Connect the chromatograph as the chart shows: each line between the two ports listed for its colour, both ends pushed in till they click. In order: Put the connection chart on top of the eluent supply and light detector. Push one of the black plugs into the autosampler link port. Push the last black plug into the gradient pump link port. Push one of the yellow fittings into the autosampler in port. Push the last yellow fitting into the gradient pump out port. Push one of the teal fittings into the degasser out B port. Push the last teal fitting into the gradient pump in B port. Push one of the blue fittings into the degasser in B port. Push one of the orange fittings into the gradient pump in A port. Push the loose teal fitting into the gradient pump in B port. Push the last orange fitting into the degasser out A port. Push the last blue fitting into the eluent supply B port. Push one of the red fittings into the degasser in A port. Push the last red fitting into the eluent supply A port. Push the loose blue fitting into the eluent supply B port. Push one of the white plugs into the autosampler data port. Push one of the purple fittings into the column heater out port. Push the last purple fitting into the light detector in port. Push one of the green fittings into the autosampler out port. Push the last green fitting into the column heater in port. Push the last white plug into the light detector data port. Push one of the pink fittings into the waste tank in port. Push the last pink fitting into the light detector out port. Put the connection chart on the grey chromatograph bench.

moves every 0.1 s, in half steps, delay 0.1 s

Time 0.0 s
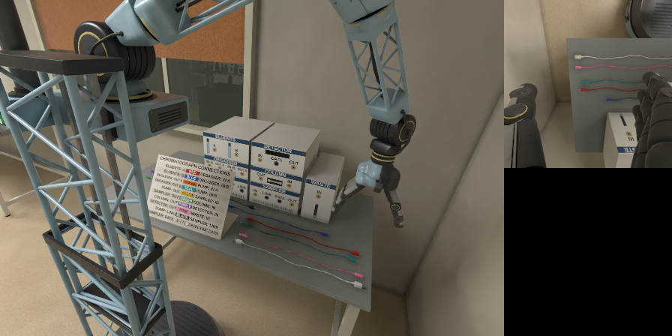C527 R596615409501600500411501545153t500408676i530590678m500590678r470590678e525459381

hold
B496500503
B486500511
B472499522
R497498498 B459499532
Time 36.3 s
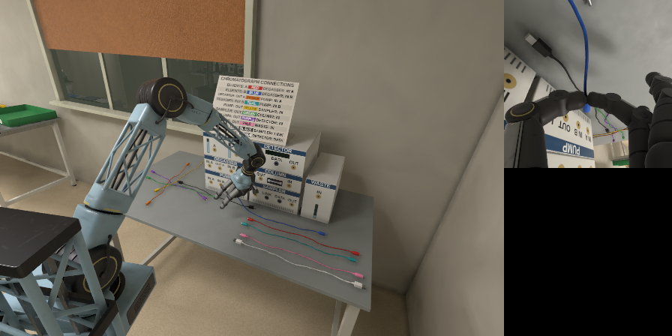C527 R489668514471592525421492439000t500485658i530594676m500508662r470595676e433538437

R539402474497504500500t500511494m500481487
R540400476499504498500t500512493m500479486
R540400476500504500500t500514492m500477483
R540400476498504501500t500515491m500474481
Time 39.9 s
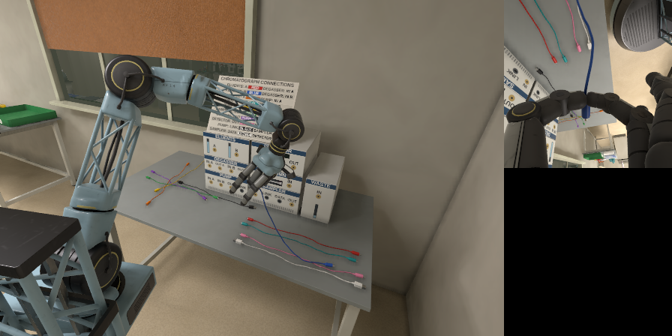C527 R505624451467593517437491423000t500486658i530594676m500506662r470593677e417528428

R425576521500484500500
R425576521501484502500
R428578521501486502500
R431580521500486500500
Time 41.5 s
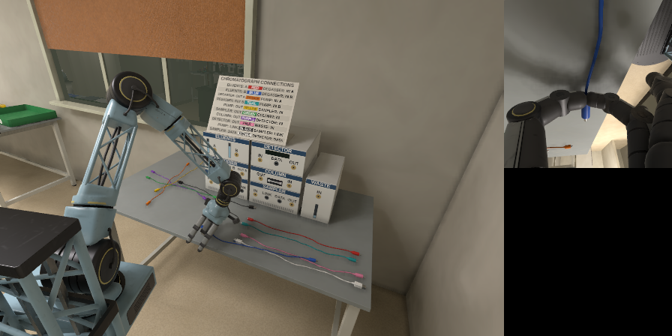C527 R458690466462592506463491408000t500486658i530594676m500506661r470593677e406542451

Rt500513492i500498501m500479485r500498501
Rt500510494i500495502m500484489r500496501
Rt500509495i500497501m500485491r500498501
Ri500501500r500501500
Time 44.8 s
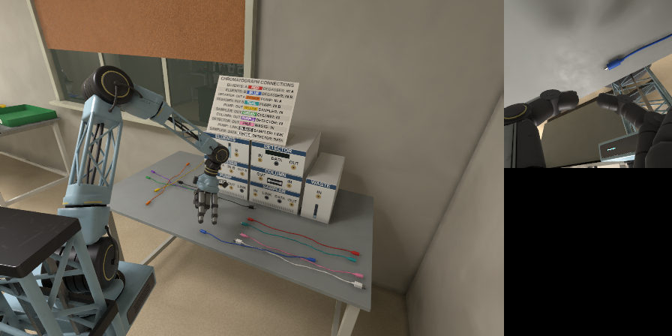C527 R445671484474592472557491418025t500475658i530624657m500523660r470625657e391538446

R469492543500428500500
R470492542500430500500
R472494543501430502500
R472496543501428502500
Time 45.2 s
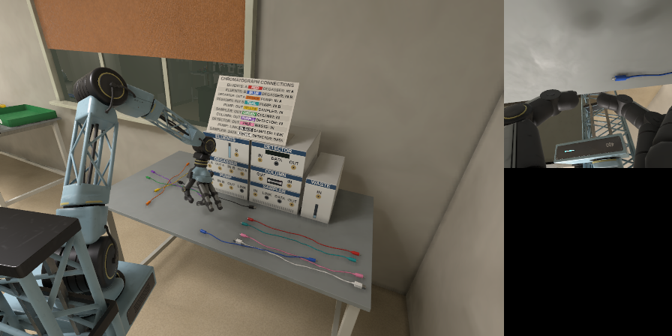C527 R439670493491592463591492459025t500475658i530624657m500523660r470625657e385539447

R472496541500428500500
R472496541500428500500
R475496541500430500500
R475498541502430499500
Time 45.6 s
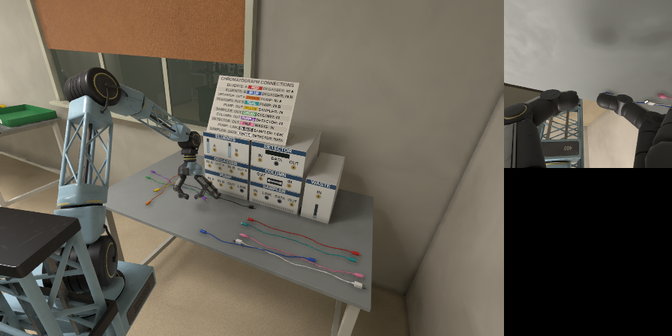C527 R434669502511592463599492511025t500475658i530624657m500523660r470625657e380538445

R473498539502428499500
R475498538500428500500e499484477
R476500540500428500500e507482475
R476500540503428500500
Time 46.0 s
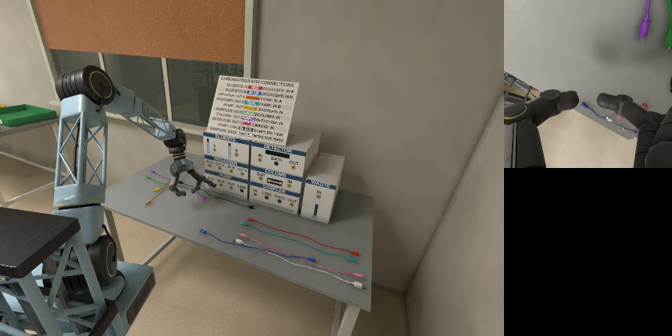C527 R429668511529592474580492560025t500475658i530624657m500523660r470625657e379536441

R472500538503428500500
R475498538500430500500
R478500538500430500500
R476502540501428502500
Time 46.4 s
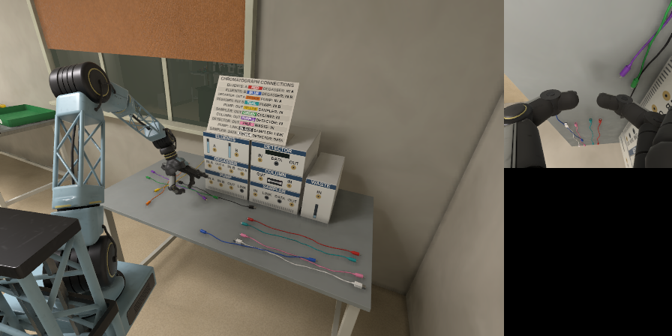C527 R423668520538592492538492592025t500475658i530624657m500523660r470625657e378533437

R476502537503428500500
R478502538503428500500
R476502540501428502500
R477502541501430502500
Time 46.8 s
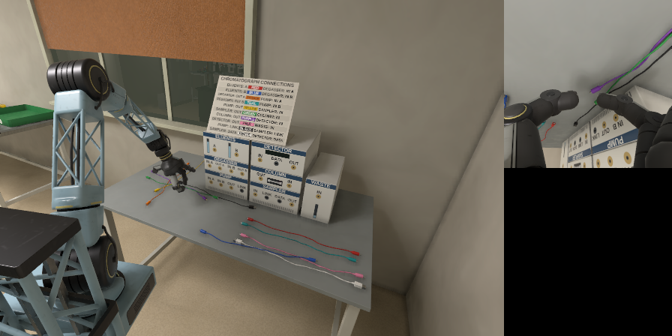C527 R418669529536592513485492599025t500475658i530624657m500523660r470625657e382530433

R479504540501430502500
R477504541501430502500
R482502540503432503500
R483504539501438504500
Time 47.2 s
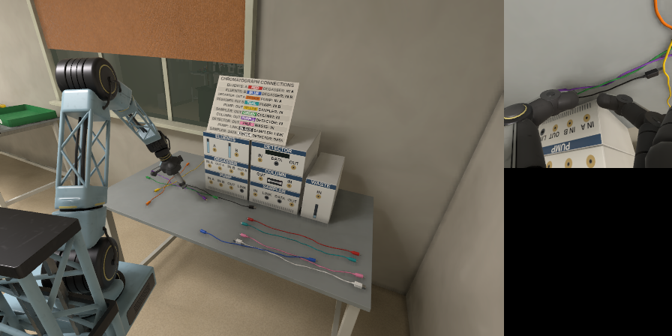C527 R413669538525592529438492578025t500475658i530624657m500523660r470625657e390528432

R483506536500442503500
R485506534501446502500
R486506533503448503500e559508512
R488506535501448504500e556512515
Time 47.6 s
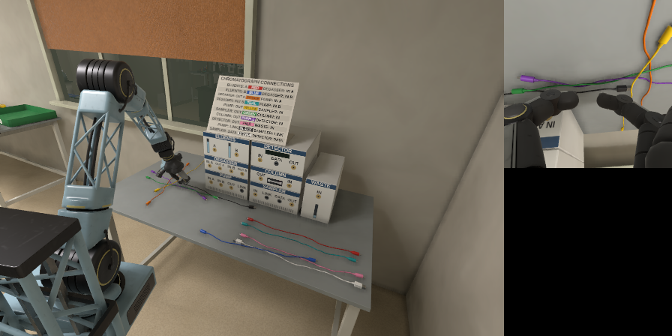C527 R409670546511592537412492547025t500475658i530624657m500523660r470625657e402530434

R488508537500450503500e557518519
R488510537500450503500e559524522
R489508539500448503500e566528524
R489510542500448503500e579536529
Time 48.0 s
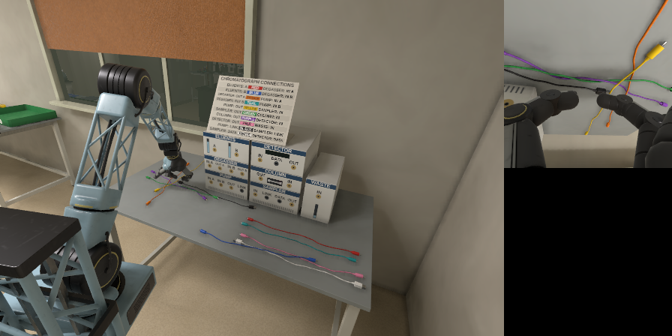C527 R406672554497593538401492510025t500475658i530624657m500523660r470625657e414534439

R490512546500446503500e590546533
R491516553501440504500
R495518558501440504500
R502522557501446504500
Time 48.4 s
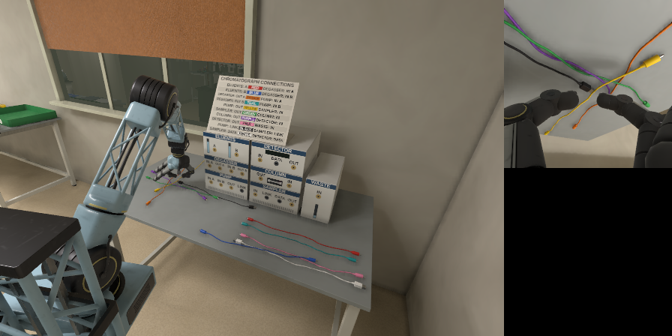C527 R403675564481593533405492468025t500475658i530624657m500523660r470625657e432546448

R504520550501454502500
R506520540501466502500
R507514529501478502500
R505508514501490502500
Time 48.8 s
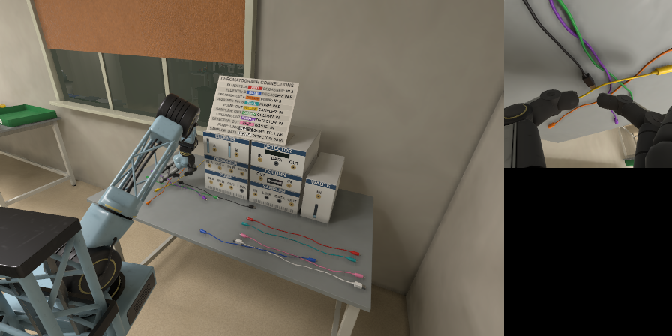C527 R404679573473593526417491444025t500475658i530624657m500523660r470625657e443560455

hold
hold
R500500500500500500500
hold
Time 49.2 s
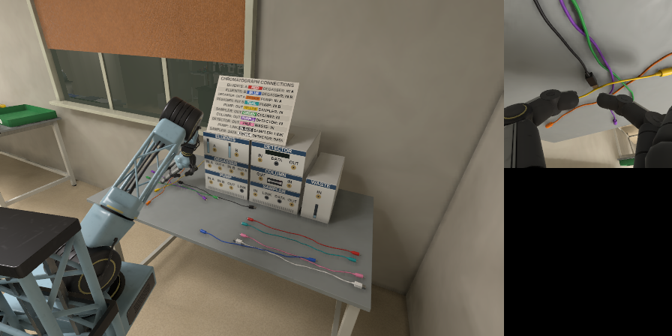C527 R404679574472592526418491443025t500475658i530624657m500523660r470625657e443560456

hold
R497520497
R497538497
R497552497
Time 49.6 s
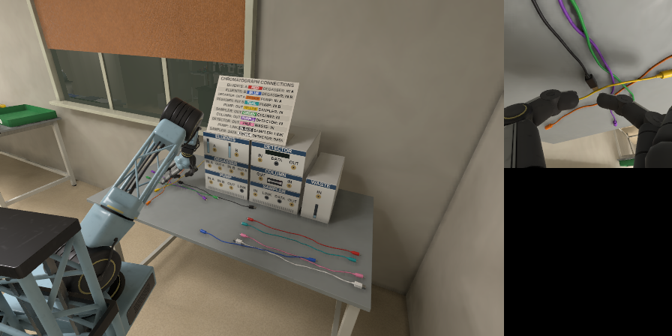C527 R404683573472592526418491443025t500475658i530624657m500523660r470625657e444562457

R499550498500498500500
R497542497
R500532500
R500514500
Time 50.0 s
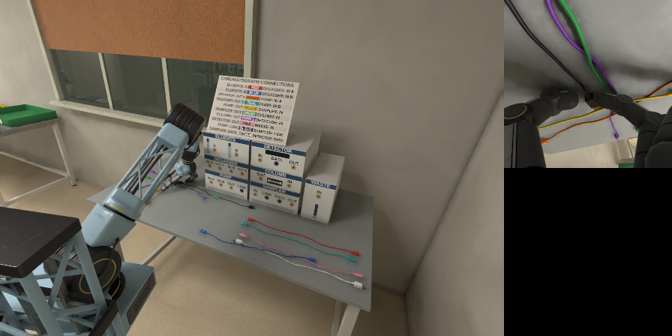C527 R404691573472592526419492442024t500476657i530624657m500523660r470625657e445566460

hold
Rt500499502
hold
Rt500500502m500498500
Rt500504502m500495500
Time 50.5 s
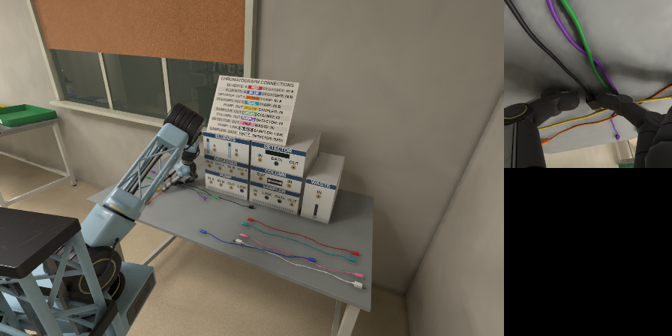C527 R404692574472592526419492442023t500476656i530624657m500523660r470625657e444566460

Rm500495500
Rm500495500
Rt500502502m500495500
Rt500502502m500495500
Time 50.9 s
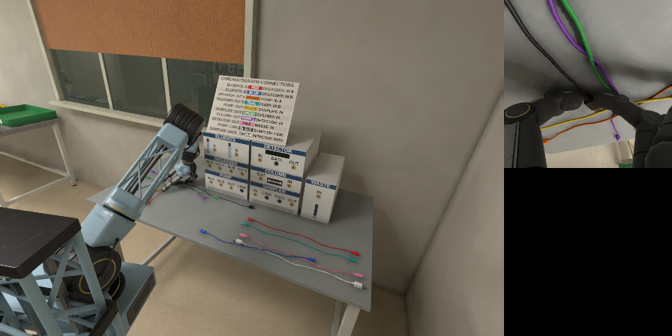C527 R404692574473592526419492442014t500480656i530624657m500517660r470625657e444566460

Rt500502501m500495500
Rt500503501m500495500
Rt500498501m500499500
Rt500503499i500497503m500491495r500498502
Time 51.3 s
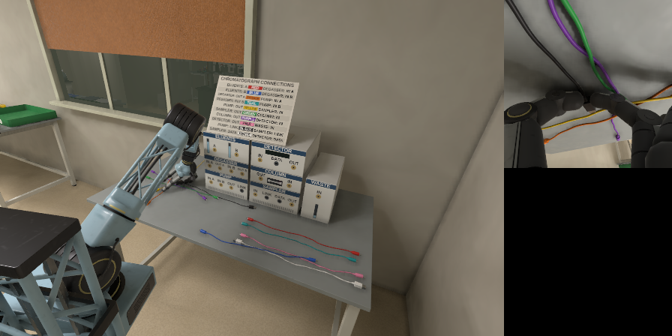C527 R404692574472592526419492442006t500483657i530624657m500512661r470625657e444566460

Ri500494505m500492495r500496504
R497500497t500504499i500493506r500495504
R497492497i500493506m500492496r500496504
R499484498t500505499i500492506m500491496r500496503
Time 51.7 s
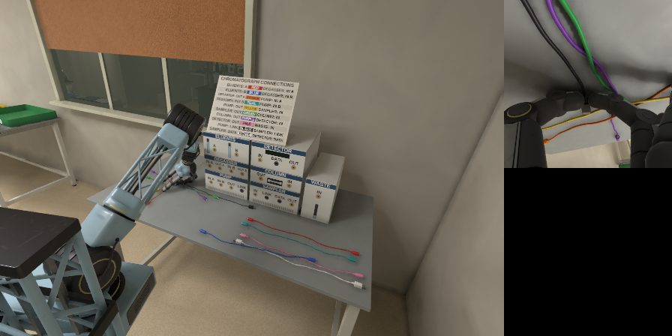C527 R404692573472592526419491442005t500483656i530620661m500510660r470620661e445566460

R500478500t500506498m500490495r500494504
R500472500t500507498i500494504m500489494r500492506
R500468500t500508497i500492505m500488493r500492505
R500464500i500492505m500487492r500492505
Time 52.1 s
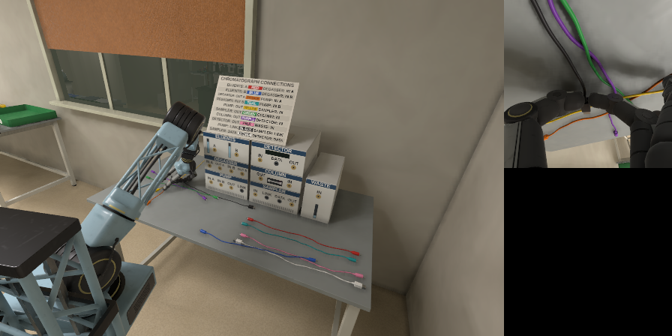C527 R404687573472592526419491442004t500483657i530612667m500510661r470613666e444563458

R500464500i500492505r500492505
R501476502i500492505r500492505
Ri500492504r500492505
R500500500r500493504
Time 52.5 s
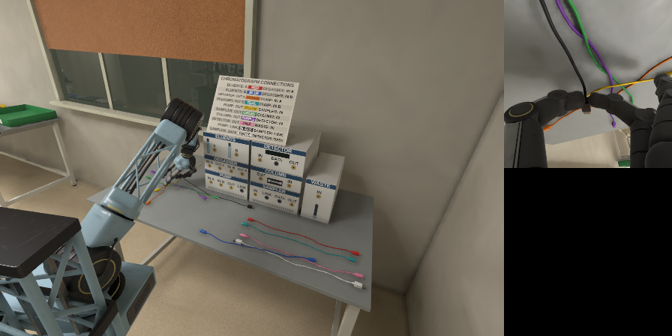C527 R404681573472592526419491443004t500484658i530602673m500511661r470603673e444561456

hold
Ri500497501
hold
R501490492
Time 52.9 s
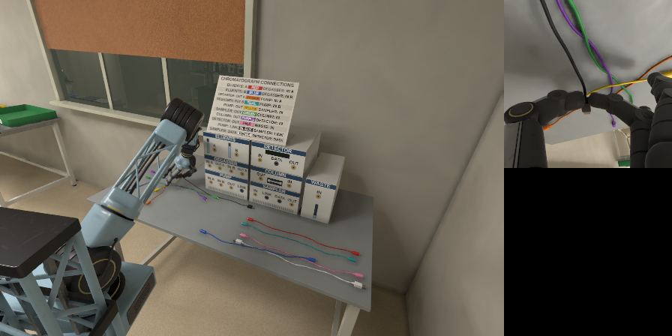C527 R404681573472592526419491443004t500484658i530595676m500511661r470598676e444561456

R500474476500502500500
R499452456500506500500
R501432438500506500500
R506422428500508500500t500508495m500485491r500499500e477418425
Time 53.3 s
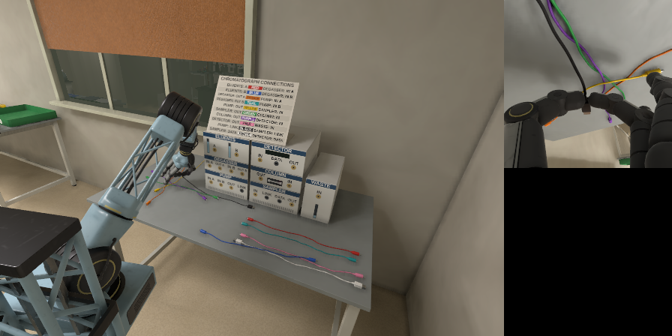C527 R404672565473592527417492445004t500484658i530595676m500511661r470597676e443551447

R512424428500508500500t500510494m500483489e454414423
R512428431498508501500t500512493m500479487r500499500e447418424
R516428430497508500500t500514492m500477485r500498500e446424423
R522426428499510498500t500515491m500476483e446430420
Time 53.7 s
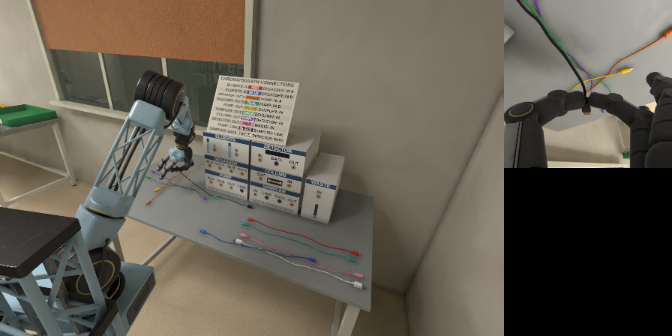C527 R407656550475592529413492451004t500484658i530595676m500510661r470595676e433534430

R522426428499510498500t500517490m500474481e443436417
R525424428498510501500m500477484r500501500e440442414
R525424428498510501500t500514492r500501500e439448412
R525422425499512498500e439452410
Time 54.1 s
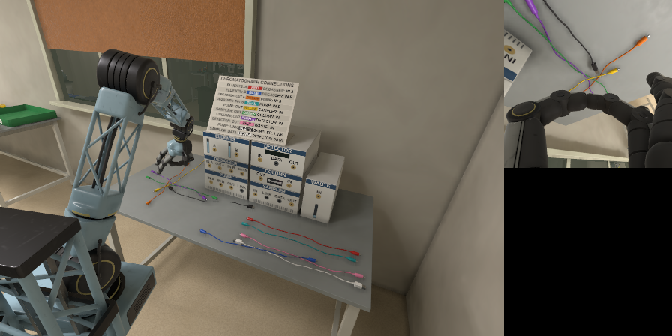C527 R411640534477592532410492457000t500488656i530595676m500504657r470595676e421521412

R523422424499514498500e439458410
R525420422499514498500r500499500e438464408
R527416418497514500500e437470407
R528412417497514500500t500514492e434476404
